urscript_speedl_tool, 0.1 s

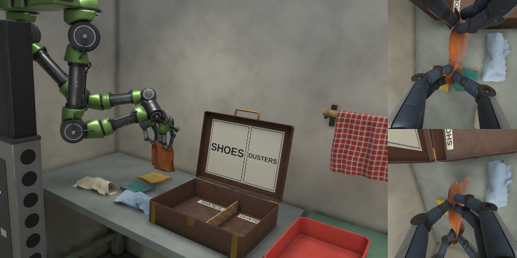R -98 465 1593, 14 95 27, -56 30 -77, 0, tips 0 -8 146, 12 11 146, -12 7 148. L -175 466 1648, 34 93 11, -56 29 -78, 0, tips 0 7 143, 12 -8 147, -12 -12 145. Base. Camera 1532, 1 23 97, 100 -5 0

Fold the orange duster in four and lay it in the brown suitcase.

speedl(in_tool([-0.004, -0.005, 0.002, 0.00, 0.00, 0.00]), a=5) # right
rq_move(255) # right
set_thumb([0.000, 0.000, 0.000]) # right
set_index([0.000, 0.000, 0.000]) # right
set_middle([0.000, 0.000, 0.000]) # right
speedl(in_tool([0.000, 0.000, 0.000, 0.00, 0.00, 0.00]), a=5) # left
rq_move(255) # left
set_thumb([0.000, 0.000, 0.000]) # left
set_index([0.000, 0.000, 0.000]) # left
set_middle([0.000, 0.000, 0.000]) # left
set_base([0.000, 0.000, 0.00])
